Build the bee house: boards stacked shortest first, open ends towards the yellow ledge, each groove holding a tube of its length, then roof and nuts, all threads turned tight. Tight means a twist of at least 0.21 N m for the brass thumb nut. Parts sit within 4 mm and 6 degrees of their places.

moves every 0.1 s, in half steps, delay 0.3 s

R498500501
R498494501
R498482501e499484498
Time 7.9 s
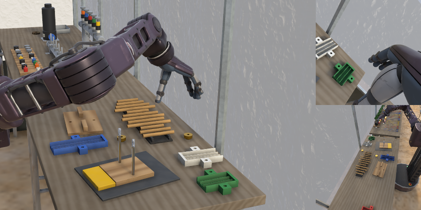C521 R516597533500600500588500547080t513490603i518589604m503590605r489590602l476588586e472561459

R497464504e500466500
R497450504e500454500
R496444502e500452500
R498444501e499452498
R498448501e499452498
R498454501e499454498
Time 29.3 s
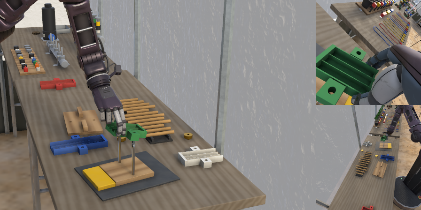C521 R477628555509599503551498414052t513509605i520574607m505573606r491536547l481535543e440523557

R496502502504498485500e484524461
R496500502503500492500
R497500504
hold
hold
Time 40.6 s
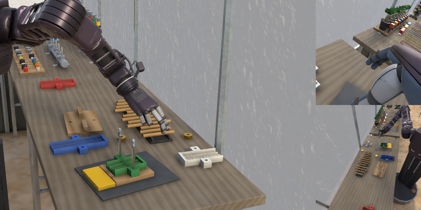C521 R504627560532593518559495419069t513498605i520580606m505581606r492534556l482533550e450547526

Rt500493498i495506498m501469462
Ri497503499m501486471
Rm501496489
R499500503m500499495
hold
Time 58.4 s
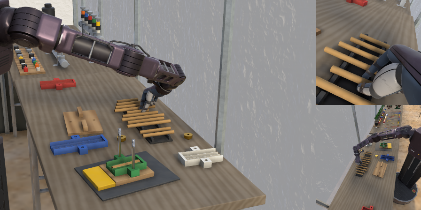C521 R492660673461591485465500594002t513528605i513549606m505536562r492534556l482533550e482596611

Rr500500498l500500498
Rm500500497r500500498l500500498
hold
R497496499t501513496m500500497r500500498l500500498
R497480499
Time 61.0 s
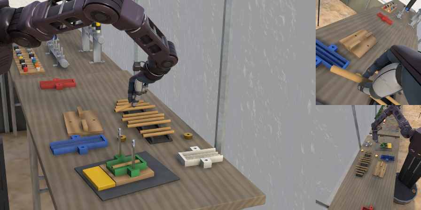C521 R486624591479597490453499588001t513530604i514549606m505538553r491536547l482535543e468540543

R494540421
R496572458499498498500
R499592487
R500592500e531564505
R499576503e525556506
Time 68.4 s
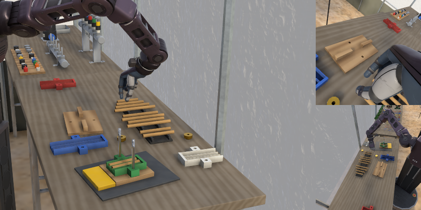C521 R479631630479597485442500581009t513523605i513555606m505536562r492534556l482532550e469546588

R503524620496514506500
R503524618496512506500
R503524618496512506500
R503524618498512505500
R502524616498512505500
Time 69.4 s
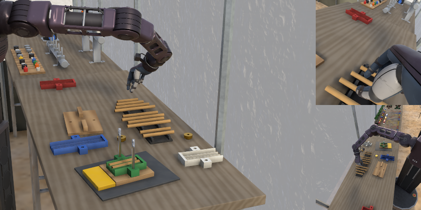C521 R481643687464592484459500591009t513523605i513555606m505536562r492534556l482532550e480574625

R499542525500502500500
R500526504
R499510498
hold
hold
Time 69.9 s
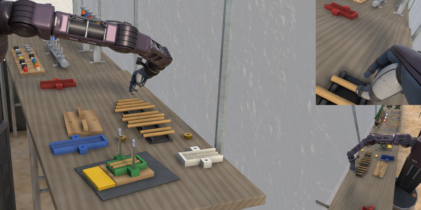C521 R481653703460590485464500593009t513523605i513555606m505536562r492534556l482532550e476586639

hold
hold
hold
R498498496
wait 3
R497510499
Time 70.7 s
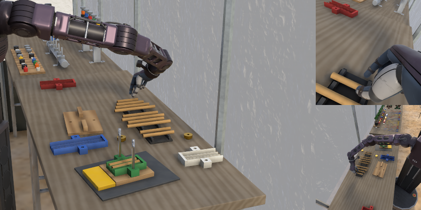C521 R482654702461591485464500593009t513523605i513555606m505536562r492534556l482532550e476586639

R497524499
R497532499
R497528499
R497516499
R497506499
hold
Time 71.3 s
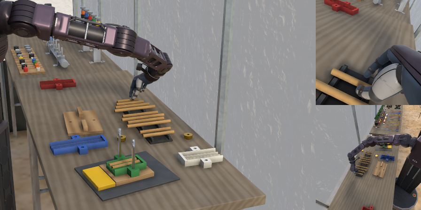C521 R482659702461591485464500593009t513523605i513555606m505536562r492534556l482532550e475589641

Rt500505500i501493500
hold
Rt500505500i501493500
Rt500505500i501493499
Rt500504499i501494498
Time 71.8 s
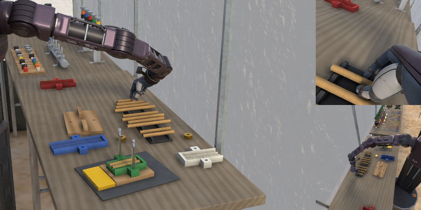C521 R482660702461591485464500593004t513527605i513550606m505537562r492534556l482532550e474590642

Rt500509497i501490496m500500498r500500498l500501498
Rt501513495i502487495m500500497l501500498
Ri502488495r500500497l501500498
Rt501514495i502487495m500500497l501501498
Rt501513496r500500498l501500498
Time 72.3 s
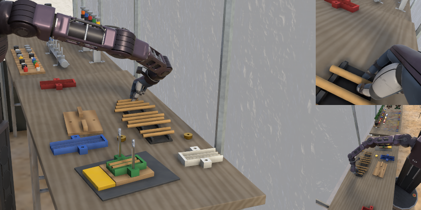C521 R482660702461591485464500593001t513528605i513547606m505537561r492534554l482533549e474590642

R498496501m500500497r500500498l500500498
R497482499
R497466499m500500497r500500498l500500498
R497440499
R497418499m500500498r500500498l500501498
R497402499
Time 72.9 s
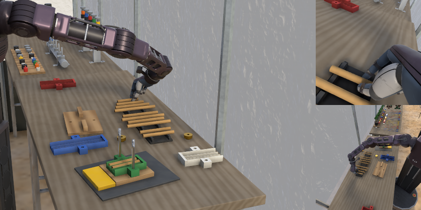C521 R482658702461591485464500593001t513528604i513547606m505537557r492533551l482533546e475588640

R497396499m500501498r500501498
R497398499
R498406501
R498428501
R497452499
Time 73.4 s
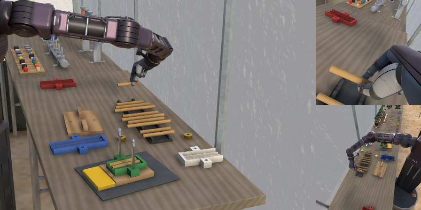C521 R482638702461591485464500593002t513528604i513547606m505537554r492534548l482534544e479577632

R497476499t502513496r499501499l500501499
hold
R498498501
hold
hold
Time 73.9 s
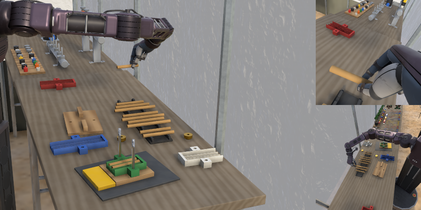C521 R482624702461591485464500593002t513528604i513547606m505538553r492535547l482535543e480573630

B496498497
B486492487
B472485474
B459479462
B453476457
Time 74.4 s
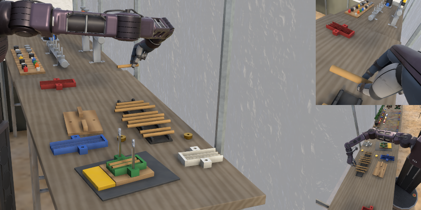C521 R483625700461591485466501594002t513528604i513547606m505538553r491535547l482535543e481573626

B454476458
B461480465
B475487477
B490495490
hold
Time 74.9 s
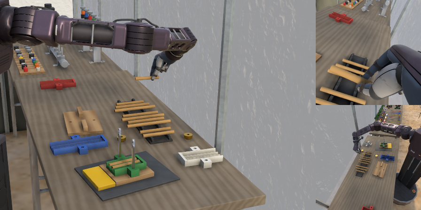C521 R504624656459591492479499598002t513528604i513547606m505538553r491535547l482535543e491573586

hold
hold
hold
hold
hold
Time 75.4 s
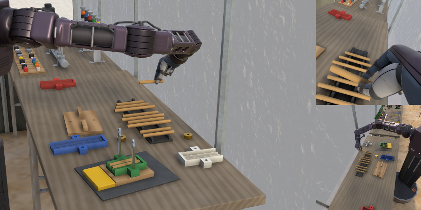C521 R505625653459591492481500598002t513528604i513547606m505538553r491535547l482535543e491573581

hold
R494498483499498498500
R490498460501496497500
R485498430502494495500
R482498409501492493500
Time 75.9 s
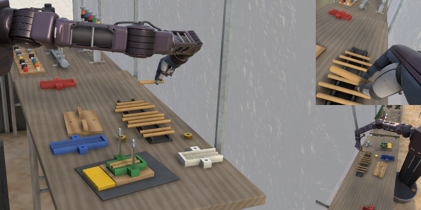C521 R505624651459591492480500598002t513528604i513547606m505538553r491535547l482535543e491573581

R478498393501490493500
R478498387503488492500
R478498387503488492500
R477498385501488493500e465454426
R475498386501488493500
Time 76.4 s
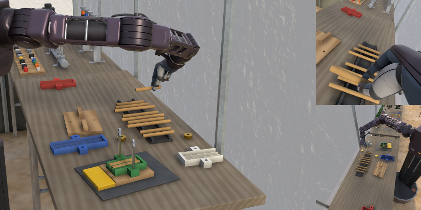C521 R502624629465593491474500596002t513528604i513547606m505538553r491535547l482535543e488562563

R477500385503488492500
R477500385503488492500
R478498389501488493500e454478440
R478498389501488493500e450482442
R478498387503488492500
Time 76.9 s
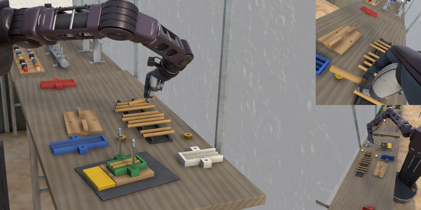C521 R497624601473596490464499593002t513528604i513547606m505538553r491535547l482535543e477551545

R477498385504490494500
R478500387503490492500
R478506391501488493500
R479514399502488495500e472482482
R485542430501492497500e501496502
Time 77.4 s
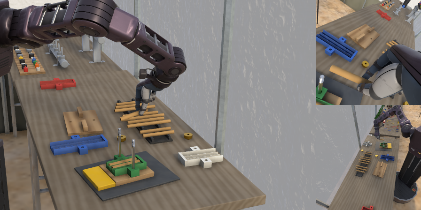C521 R492624573480598491456499590002t513528604i513547606m505538553r491535547l482535543e464546531

R493572466
R498592492
R501592502499500498500
R499572503
R497552504
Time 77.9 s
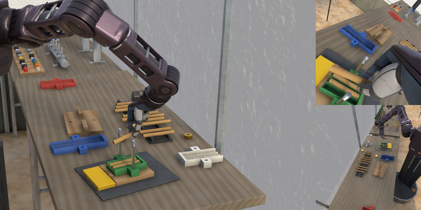C521 R489637558483598491451499587002t513528604i513547606m505538553r491535547l482535543e464549530

R497526504
hold
hold
hold
hold
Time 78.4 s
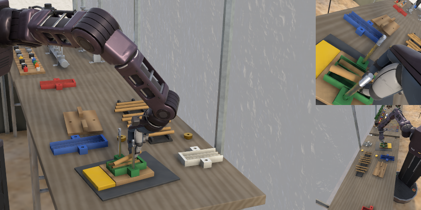C521 R489649558484598491451500587002t513528604i513547606m505538553r491535547l482535543e468556532

hold
hold
R498500505
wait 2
R499498503
hold
R498504501
R498514501
R499522503
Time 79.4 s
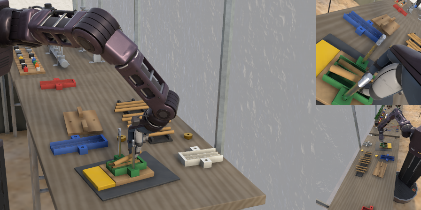C521 R489648558484598491451500587002t513528604i513547606m505538553r491535547l482535543e468556532

R499524503498498501500
R499518503t501507498i501494498r500501500
Rt499500500i500499500r500500499
Rt500498500i500502500r500499500
Rt500496500i499504500r500499500
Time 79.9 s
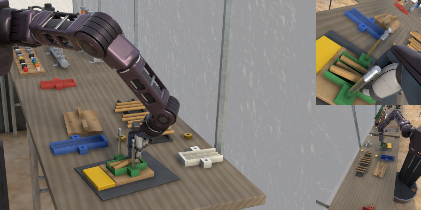C521 R489653558483598491451500587002t513528604i513548606m505538553r491535547l482535543e470560533

Rt500494499i499508499m500500502r500500501l500500501
Rt500495500m500501503r500501504l500499503
Rt500499500i500504500m500500504r500499504l501498504
Rm500499506r500499503l501499504
Rm500498504r500499505
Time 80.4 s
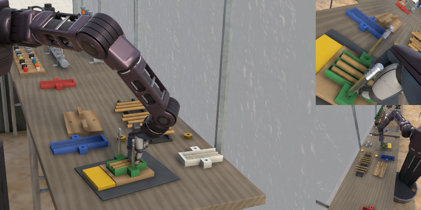C521 R489653558483598491451500587012t513522604i513555605m506538555r491535548l482535544e470560533

Rm500499503l500500501
Rm500500503r500501503l500500501
Rm500500502r500500501l500500501
Rr500500501
R499496503l500500501
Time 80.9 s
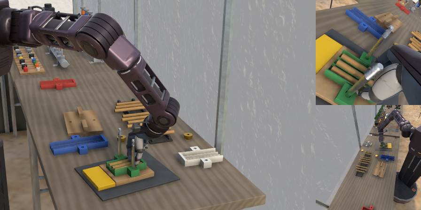C521 R489653558483598491451500587011t513523604i513556606m506537561r492534555l482533548e470560533

R499482503l500500501
R498460501e486480489
R498428501
R498404501500502500500
R500392504500510500500
R506398508502520499500t500494500i500505500
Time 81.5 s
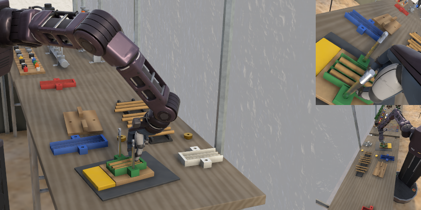C521 R489646558484598491451500587011t513523604i513556606m506536562r492534556l482533549e467555531

R517432512502540499500t500482500i500517500e466464485
R526468517501558497500t500474500i500526500e469486481
R531494519501570497500
R531500519502572495500i500511499
R529500519500574496500
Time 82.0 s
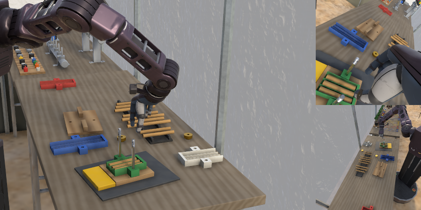C521 R492627560483598495473500596033t513508605i513572606m506536562r492534556l482533549e459543528

R529498519500572496500
R529498519500572496500
R528498518497572495500
R529500519497574495500
R529500519497572495500
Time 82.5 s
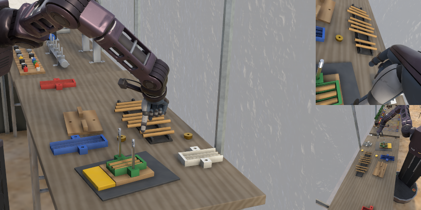C521 R500627564486599505533500594051t513496604i513583605m506536562r492534556l482533549e454540526

R530500521498572496500
R530498521496572497500
R530498521496572497500
R529498519494572496500
R529500519495572498500e543482548
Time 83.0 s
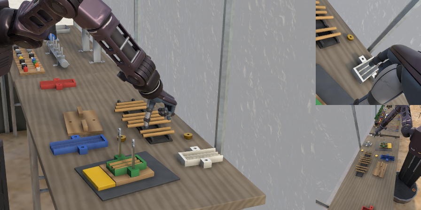C521 R508627568493599509582500558051t513496604i513583605m506536562r492534556l482533549e454533530

R530500521495572498500e549484557
R531500523495572498500e553490561
R530498521495574498500e552496564
R531498519496572500500
R532500520496572500500
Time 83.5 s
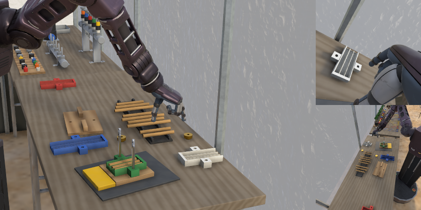C521 R515627573499600507600501500051t513496604i513583605m506536562r492534556l482533549e464529541

R530500521496572500500
R530500521496572502500
R530500521496572502500
R529502519497572504500
R529510519497572504500e542554542
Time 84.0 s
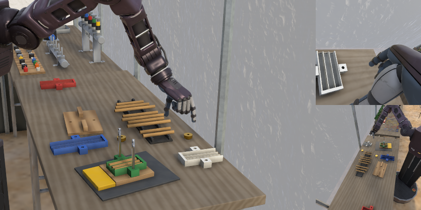C521 R523627577502600503582500443051t513496604i513583605m506536562r492534556l482533549e475532555

R528524518497568504500e543556555
R521556517497552504500e542560560
R511584510498534501500e536572549
R504598505
R500594500
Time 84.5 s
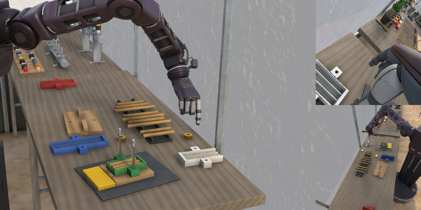C521 R531632582500600500538500408051t513496604i513583605m506536562r492534556l482533549e485544566

R498574501
R498554501
R498528501
R498510501500500500500
hold
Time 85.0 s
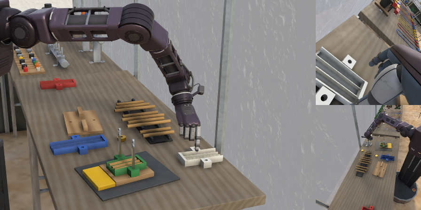C521 R531652582500600500532500405051t513496604i513583605m506536562r492534556l482533549e490561570

R496498502
hold
Rm500500501
Rt500499500i502502500m499501510
Rt500496500i505504500m498510528
Rt500494499i506505499m499535540
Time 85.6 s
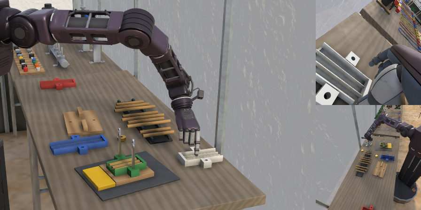C521 R531654582500600500532500405051t513496604i513583605m506536562r492534556l482533549e490562570

Ri505504499m500546532
Rm501538515
Rm502525502
hold
hold
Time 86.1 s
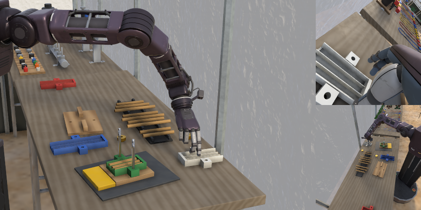C521 R531654582500600500532500405080t513490603i519589604m504578606r492534556l482533549e490562570

R498508501t500504501i500494501m500496499l501499501
R498520501i500492501m500495500
R498532501t500508501m500495500
R500534500i500495500m500495500
R498532501t500505500i500495500m500495500
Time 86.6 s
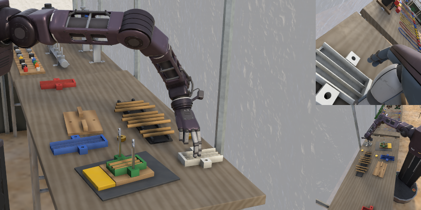C521 R531656582500600500532500405079t513493604i520583605m506586605r492534556l482533550e490564570

R497524499t500504500i500495500m500495500
R497514499t500504500i500495500m500495500
Rt500505500i500495500m500495500
Rt500504500i500495500m500495500
Rt500504500i500495500m500495500
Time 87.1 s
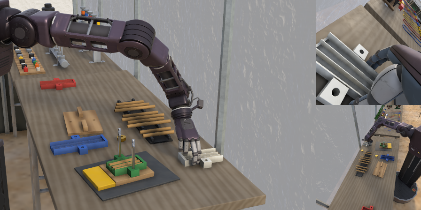C521 R531662582500600500532500405063t513501605i520575605m505579605r492534556l482533550e490570571

Rt500501500i501500500m500495500
Rt500499500i500501500m500495500
Rm500495500
Rt500512500i499494500r500500499l500500499
Rt501525498i499488500m500492499r500500497l500500498
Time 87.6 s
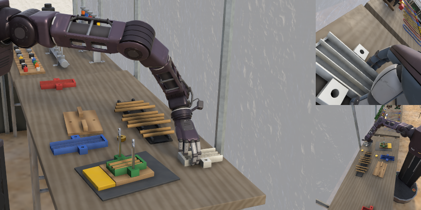C521 R531663582500600500532500405057t513503605i520573605m505571605r492534556l482533550e490570571

R498496501t502534494i499484498m500487497
R498480501l501500498
R498458501t502532494i499483498m499484496r500500498l501500498
R498428501r500500498
R496404502r500500498l500500498
R498386501
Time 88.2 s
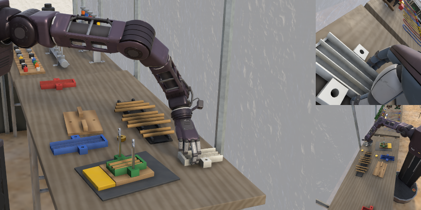C521 R531661582500600500532500405052t513506605i520571605m506571605r492533553l483533548e490567570

R498382501500498500500r500500498l500500498
R493386499500486500500
R488396497500468500500
R484428494500450500500r500501498l500501499
R481464491500436500500
